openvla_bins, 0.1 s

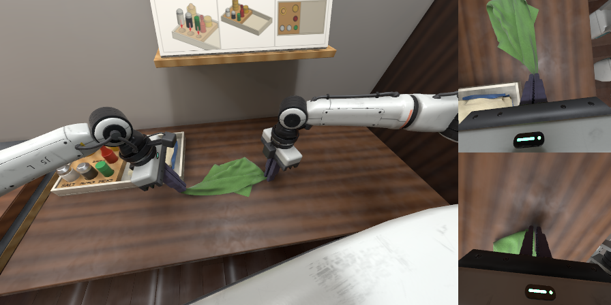R 140 81 577, -3 68 74, 36 70 -62, 8. L -147 105 506, 29 59 75, 16 74 -65, 2. Base. Head -19 49. Camera 1305, 0 -66 -75

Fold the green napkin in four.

126 124 127 127 127 134 64 129 128 129 128 127 129 9 128 128 128 128 128
